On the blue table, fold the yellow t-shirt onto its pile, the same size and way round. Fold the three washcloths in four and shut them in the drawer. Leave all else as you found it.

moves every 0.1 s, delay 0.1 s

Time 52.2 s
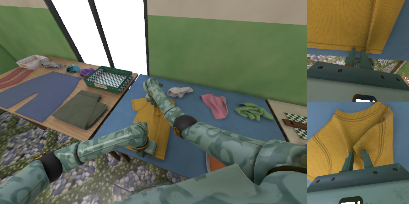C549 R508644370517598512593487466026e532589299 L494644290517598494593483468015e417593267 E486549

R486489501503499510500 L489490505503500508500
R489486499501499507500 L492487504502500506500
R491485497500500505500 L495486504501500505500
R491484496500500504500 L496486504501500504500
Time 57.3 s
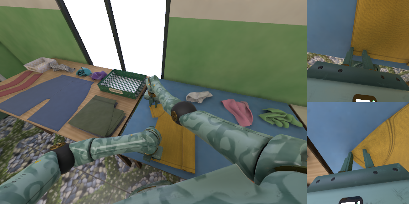C549 R500647372500600500594500467030e529577307 L497647288500600500594500467026e426591273 E486549

hold
L500502500
hold
R501502499500500500496 L500502500500500500495
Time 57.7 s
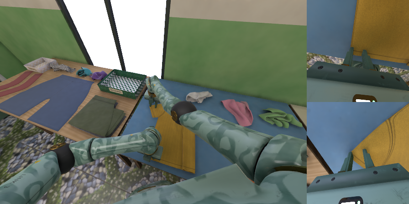C549 R500647372500600500594500467030e529577307 L497647288500600500594500467026e426591273 E486549

R502503499 L501502499
R502503499500500500496 L501502499500500501497
R503503498 L502502499
R503503498499500499496 L502502499500500500496
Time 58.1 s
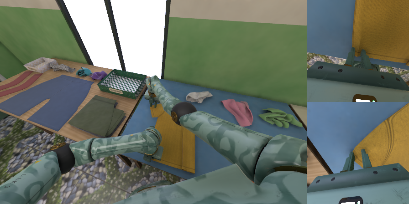C549 R500647372500600501594501467023e529578307 L498647288500600500594500467018e427591273 E486549

R504503498 L502502499
R503503499500500500496 L502502499500500500496
R504503498 L503502499
R504503498500500500496 L503502499500500500497
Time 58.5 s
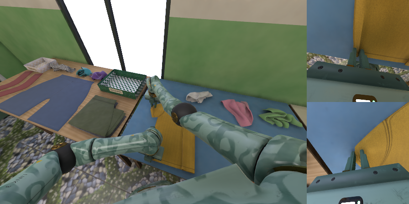C549 R501647372500600500594500467015e530579306 L498647288500600500594500467010e427591273 E486549

hold
R503503498499500500497 L502502499500500500497
R504503498 L503502498
R504503498500500500497 L503502498
